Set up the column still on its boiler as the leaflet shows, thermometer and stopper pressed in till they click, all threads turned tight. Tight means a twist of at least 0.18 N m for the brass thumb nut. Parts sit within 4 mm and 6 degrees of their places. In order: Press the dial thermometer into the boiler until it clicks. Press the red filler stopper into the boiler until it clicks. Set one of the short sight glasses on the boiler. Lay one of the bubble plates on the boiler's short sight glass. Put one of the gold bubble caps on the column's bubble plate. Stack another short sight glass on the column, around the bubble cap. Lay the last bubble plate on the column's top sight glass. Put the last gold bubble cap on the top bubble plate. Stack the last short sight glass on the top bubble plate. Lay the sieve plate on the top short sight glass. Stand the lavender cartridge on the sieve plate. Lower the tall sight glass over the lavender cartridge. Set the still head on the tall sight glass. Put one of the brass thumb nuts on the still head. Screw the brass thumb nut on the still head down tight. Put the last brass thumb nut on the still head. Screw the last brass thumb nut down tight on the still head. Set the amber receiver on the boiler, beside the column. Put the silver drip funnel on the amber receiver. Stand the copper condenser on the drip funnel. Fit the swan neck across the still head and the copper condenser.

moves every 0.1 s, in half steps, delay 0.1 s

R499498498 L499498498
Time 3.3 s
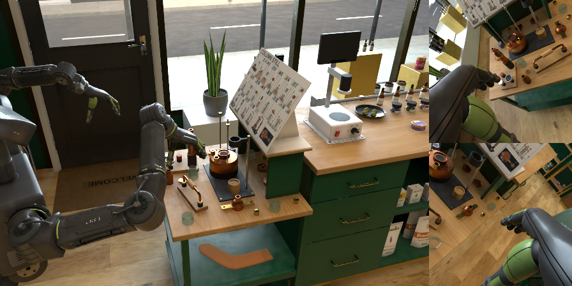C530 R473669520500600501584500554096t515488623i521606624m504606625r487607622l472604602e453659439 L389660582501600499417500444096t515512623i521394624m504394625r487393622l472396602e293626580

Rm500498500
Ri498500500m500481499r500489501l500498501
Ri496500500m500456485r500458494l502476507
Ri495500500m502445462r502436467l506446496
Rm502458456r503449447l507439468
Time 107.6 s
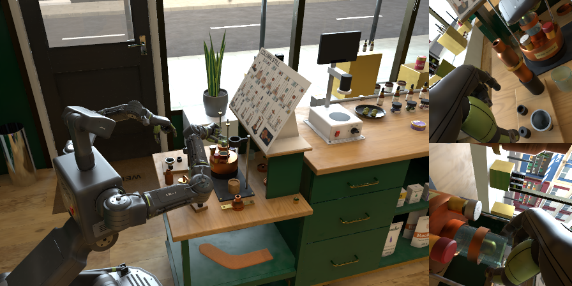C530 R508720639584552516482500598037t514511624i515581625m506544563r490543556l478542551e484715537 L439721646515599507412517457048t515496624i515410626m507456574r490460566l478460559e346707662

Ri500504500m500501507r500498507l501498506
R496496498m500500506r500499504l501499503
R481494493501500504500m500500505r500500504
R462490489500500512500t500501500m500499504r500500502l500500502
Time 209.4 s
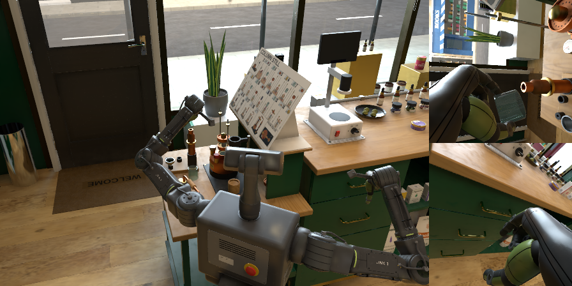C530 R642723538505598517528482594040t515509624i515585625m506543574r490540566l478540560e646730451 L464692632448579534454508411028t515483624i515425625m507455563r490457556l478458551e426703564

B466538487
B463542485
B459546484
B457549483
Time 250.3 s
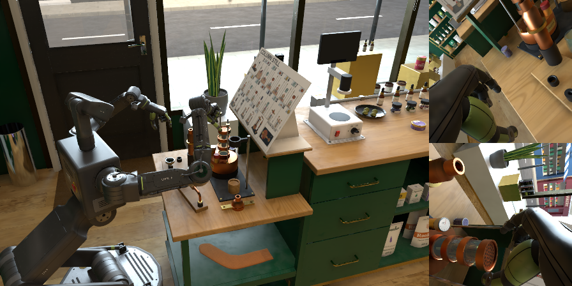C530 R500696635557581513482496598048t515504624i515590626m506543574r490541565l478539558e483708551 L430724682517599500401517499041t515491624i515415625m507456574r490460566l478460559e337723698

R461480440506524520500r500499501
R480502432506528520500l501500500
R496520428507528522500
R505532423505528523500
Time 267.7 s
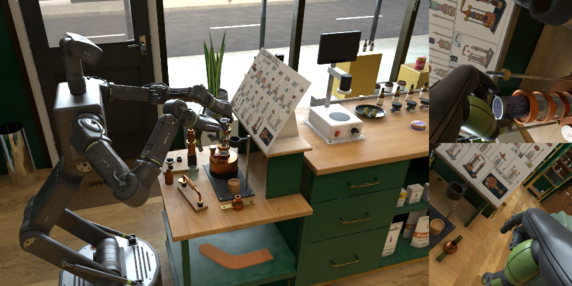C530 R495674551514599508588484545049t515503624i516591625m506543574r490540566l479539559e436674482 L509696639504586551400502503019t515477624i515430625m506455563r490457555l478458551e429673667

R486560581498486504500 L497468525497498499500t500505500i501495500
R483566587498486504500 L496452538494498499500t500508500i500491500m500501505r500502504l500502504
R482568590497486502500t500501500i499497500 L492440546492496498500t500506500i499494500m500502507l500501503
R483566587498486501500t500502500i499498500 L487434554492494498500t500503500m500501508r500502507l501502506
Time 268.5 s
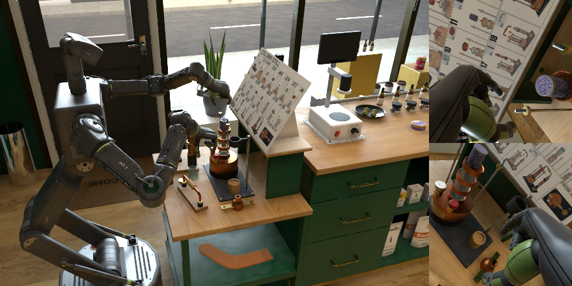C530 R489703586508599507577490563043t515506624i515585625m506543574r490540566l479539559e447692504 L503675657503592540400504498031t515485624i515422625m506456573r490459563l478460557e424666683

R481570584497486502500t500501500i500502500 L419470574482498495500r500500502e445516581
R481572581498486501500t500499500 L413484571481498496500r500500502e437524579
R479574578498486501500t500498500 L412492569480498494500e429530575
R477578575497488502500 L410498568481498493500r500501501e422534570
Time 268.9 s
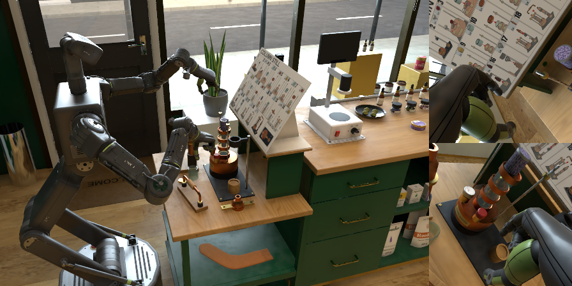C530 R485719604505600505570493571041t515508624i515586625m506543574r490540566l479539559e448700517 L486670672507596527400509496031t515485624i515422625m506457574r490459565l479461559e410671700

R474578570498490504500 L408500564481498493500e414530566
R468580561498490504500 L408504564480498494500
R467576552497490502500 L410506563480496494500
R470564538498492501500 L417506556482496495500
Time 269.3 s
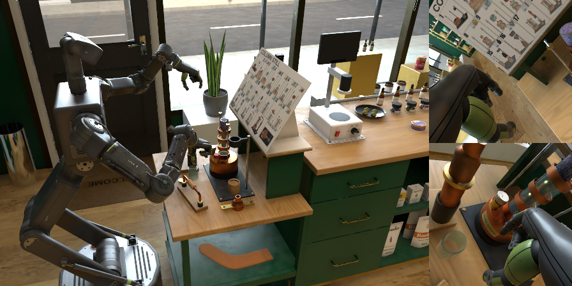C530 R480737619502600502564497576042t515508624i515586625m506543574r490540566l479539559e446707528 L467670686513598513401514493031t515485624i515422625m506457574r490460566l479461559e389678714

R474548526498494501500 L428504547485498495500
R486526511 L444502534488500496500
R496508501 L459502524491498497500
L477500512
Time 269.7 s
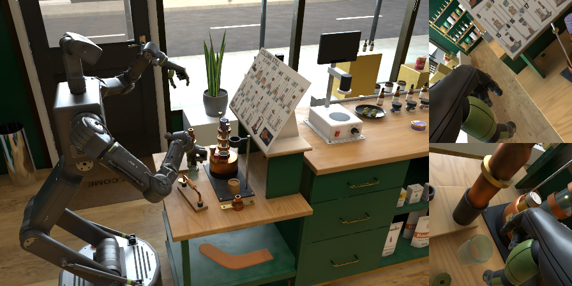C530 R476746624501600501562499579042t515507624i515586625m506543574r490540566l479539559e444710531 L453672696517598503402517490031t515485624i515422625m506457574r490460566l479461559e372680719

hold
hold
hold
hold
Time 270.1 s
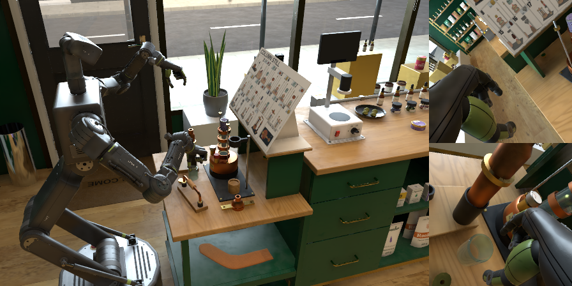C530 R476746624501600501562499579042t515507624i515586625m506543574r490540566l479539559e444710530 L452672697517598502402517489031t515485624i515422625m506457574r490460566l479461559e370680720

hold
hold
R498498501 L497496495
hold
R499496498
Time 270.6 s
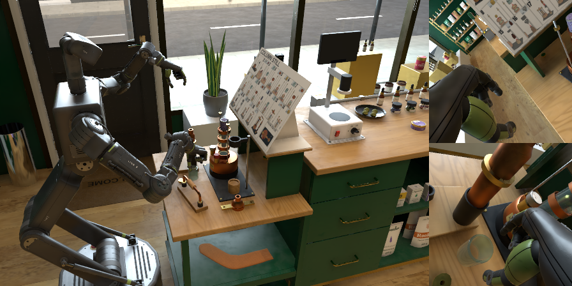C530 R476746624501600501562499579042t515507624i515586625m506543574r490540566l479539559e444710531 L451672696517598502402517489031t515485624i515422625m506457574r490460566l479461559e370680720

hold
hold
R491518504
R480536510499498503500
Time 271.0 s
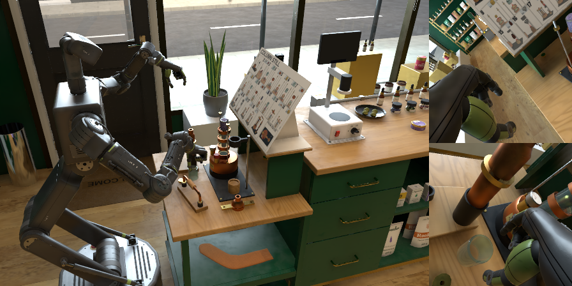C530 R475747625501600501562498579042t515507624i515586625m506543574r490540566l479539559e443711531 L451672696517598502402517489031t515485624i515422625m506457574r490460566l479461559e370680720

R478538514499496503500 L499498498
R483528511
R491516504500498500500
hold
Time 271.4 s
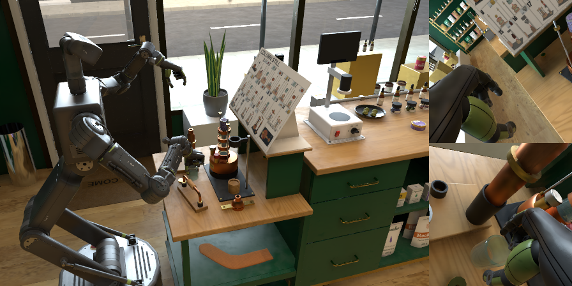C530 R472754627500600500560500580042t515507624i515586625m506543574r490540566l479539559e441713533 L451672697517598502402517489031t515485624i515422625m506457574r490460566l479461559e370680720

hold
R499496498t500505500i500494500
hold
Ri500494500
Rt500504500i500495500
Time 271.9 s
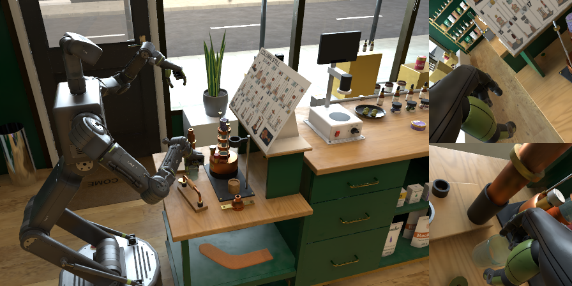C530 R472754627500600500560500580036t515511624i515581625m506543574r490540566l479539559e441714533 L451672697517598502402517489031t515485624i515422625m506457574r490460566l479461559e370680720

Ri500495500
Rt500503500i500495500
Rt500504500i500496500
Rt500499500i500500501
Rt501507499i501493499r500500499
Rt502515498i502485498m500500497r500500497l500500497
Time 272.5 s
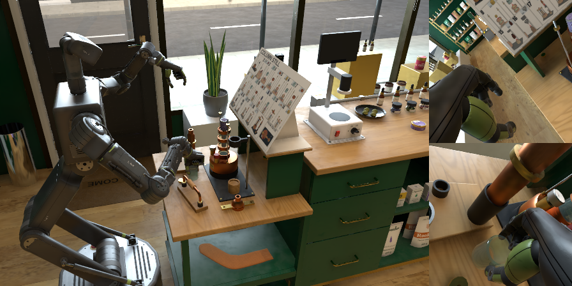C530 R472754627500600500560500580031t515514624i515577626m506543574r490540566l479539559e441714533 L451672697517598502402517489031t515485624i515422625m506457574r490460566l479461559e370680720

Rt502521496i503480495
Ri502481496m500500497r500500497
Rt501521496i502479495m500500497r500500497l501501498
Rt501521496m500500497l501501498
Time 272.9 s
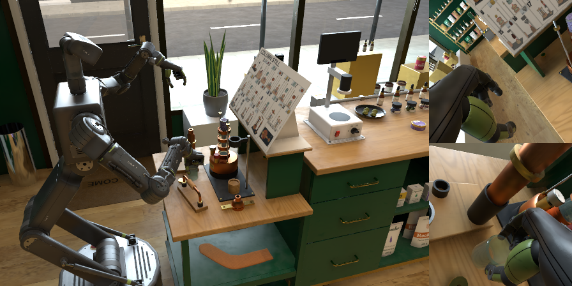C530 R472754627500600500560500580028t515516624i516575625m506543571r490540562l479539556e441714533 L451672697517598502402517489031t515485624i515422625m506457574r490460566l479461559e370680720

Rm500500497r500500497l501501498
R499494498m500500497r500500497l500500498
R502476496
R507452496m500500497r500501497l500500498
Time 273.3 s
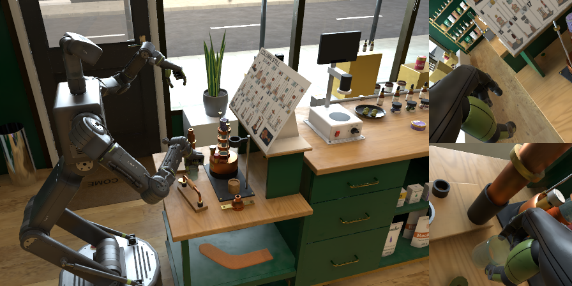C530 R471753627500600500560500580028t515516624i515574625m506543567r490540559l479540554e441713533 L451672697517598502402517489031t515485624i515422625m506457574r490460566l479461559e370680720

R516426495e531468499
R523408492501498502500
R527398494m500501498r499501499l500501499
R528394499
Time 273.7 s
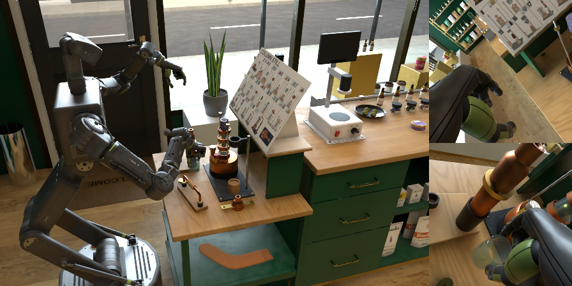C530 R476737626499600501559500581028t515516624i515574625m506543564r490541557l479540552e448705533 L451672697517598502402517489031t515485624i515422625m506457574r490460566l479461559e371680720

R525392503501498502500
R527392504498496501500m500501500r500502499
R527392504
R526392507500498500500
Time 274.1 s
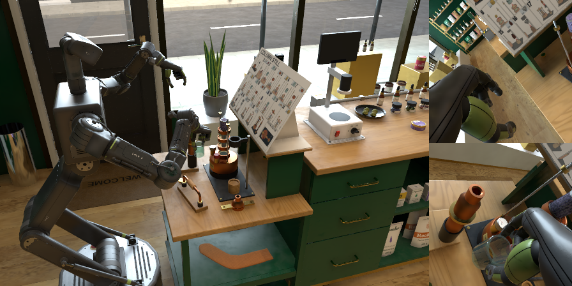C530 R481714627499600500558501582028t515516624i515574625m506545563r490543556l478541551e456694539 L451672697517598502402517489031t515485624i515422625m506457574r490460566l479461559e371680720

R529392508500498500500
R533394510500496500500
R536396512500496500500
R541402516
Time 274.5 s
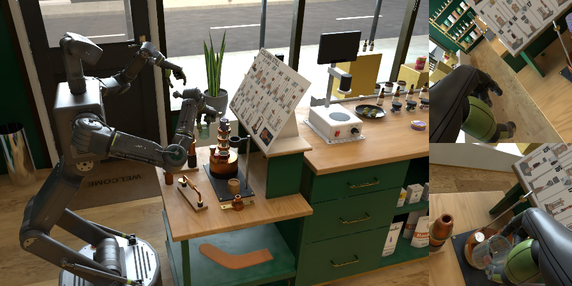C530 R488692630498600500556501583029t515516624i515574625m506545563r490543556l478541551e461679546 L451672697517598502402517489031t515485624i515422625m506457574r490460566l479461559e371680720

R555414522499496498500
R565430527501496497500
R565462527
R560492523501498497500
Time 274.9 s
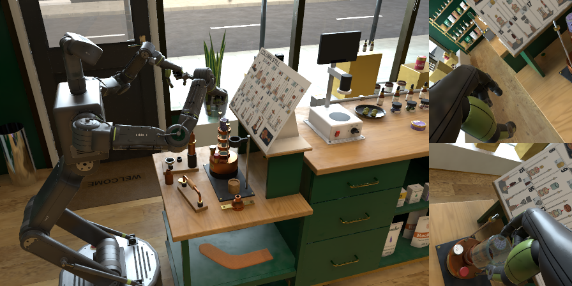C530 R501675635498600500554501584029t515516624i515574625m506545563r490543556l478541551e462665557 L451672697517598502402517489031t515485624i515422625m506457574r490460566l479461559e371680720

R544514517
R525520510502500496500
R511514502
R502504499501500497500
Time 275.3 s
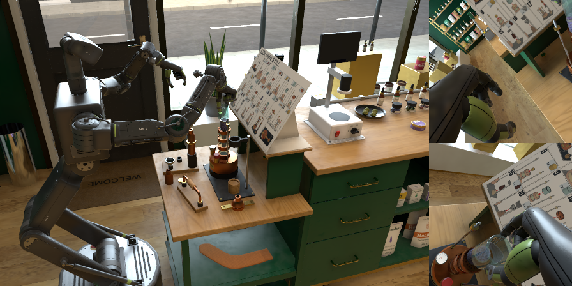C530 R509678639499600500553500585029t515516624i515574625m506545563r490543556l478541551e461664561 L452672697517599502402517489031t515485624i515422625m506457574r490460566l479461559e371680720

R498498497
hold
hold
hold
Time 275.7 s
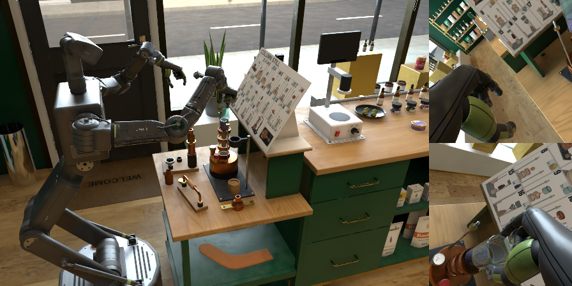C530 R509678639500600500553500585029t515516624i515574625m506545563r490543556l478541551e461664561 L451672697517598502402517489031t515485624i515422625m506457574r490460566l479461559e371680720

hold
R498498497
hold
R498498497
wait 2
R498500497
R497504495
R497512495
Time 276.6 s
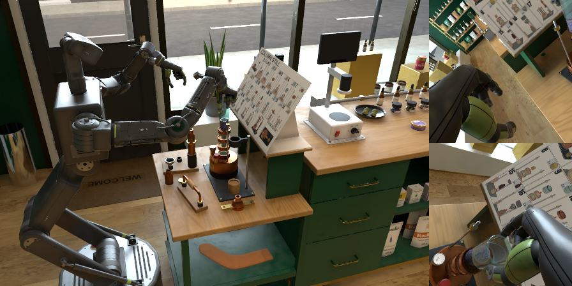C530 R509679639500600500553500585029t515516624i515574625m506545563r490543556l478541551e461664561 L451672697517598502402517489031t515485624i515422625m506457574r490460566l479461559e370680720

R498520497
R499530498
R498544497
R499552496499500503500e499526491
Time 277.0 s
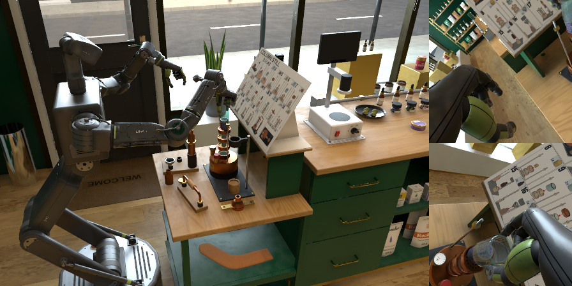C530 R509683639501600501553499585029t515516624i515574625m506545563r490543556l478541551e461667560 L451671696517598502402517489031t515485624i515422625m506457574r490460566l479461559e371680720

R501534497e501514494
R498514497
hold
hold
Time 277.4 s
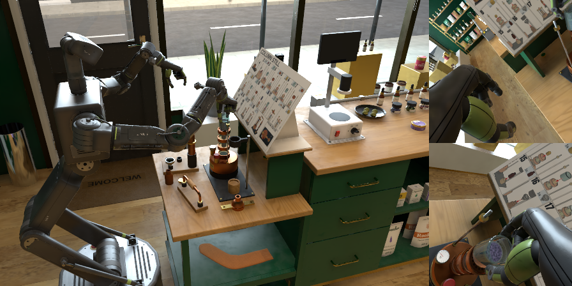C530 R509690639500600501553499585029t515516624i515574625m506545563r490543556l478541551e461671558 L452672697517598502402517489031t515485624i515422625m506457574r490460566l479461559e370680720

hold
hold
R499502498
R499506498
